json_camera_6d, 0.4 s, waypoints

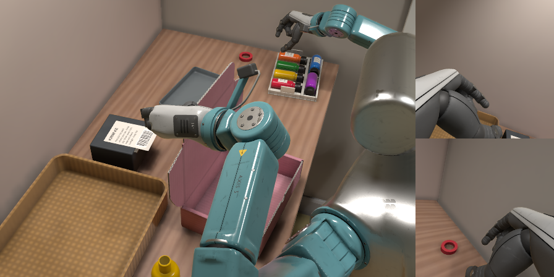R 216 -286 1544, -48 54 69, -21 -84 51, 27, tips 15 18 124, 15 76 125, 6 43 74. L -72 -47 900, -22 -18 96, 97 -10 20, 21, tips 15 -22 124, 15 -72 126, 6 -43 74. Base. Camera 960, 1 -72 -69
{"right": {"position": [0.216, -0.286, 1.544], "rotation": [-0.852, -0.095, -0.514, -0.211, -0.837, 0.505], "gripper": 0.027, "thumb": [0.015, 0.018, 0.124], "index": [0.015, 0.076, 0.125], "middle": [0.006, 0.043, 0.074]}, "left": {"position": [-0.072, -0.047, 0.900], "rotation": [-0.058, -0.979, -0.198, 0.974, -0.099, 0.205], "gripper": 0.021, "thumb": [0.015, -0.022, 0.124], "index": [0.015, -0.072, 0.126], "middle": [0.006, -0.043, 0.074]}, "base": [0.000, 0.000, 0.000]}

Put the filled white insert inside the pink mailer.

{"right": {"position": [0.216, -0.286, 1.544], "rotation": [-0.852, -0.099, -0.513, -0.207, -0.837, 0.506], "gripper": 0.027, "thumb": [0.016, 0.018, 0.124], "index": [0.016, 0.077, 0.125], "middle": [0.006, 0.043, 0.074]}, "left": {"position": [-0.048, -0.039, 0.941], "rotation": [0.034, -0.999, -0.008, 0.998, 0.034, -0.059], "gripper": 0.020, "thumb": [0.014, -0.022, 0.125], "index": [0.015, -0.072, 0.126], "middle": [0.006, -0.043, 0.075]}, "base": [0.000, 0.000, 0.000]}
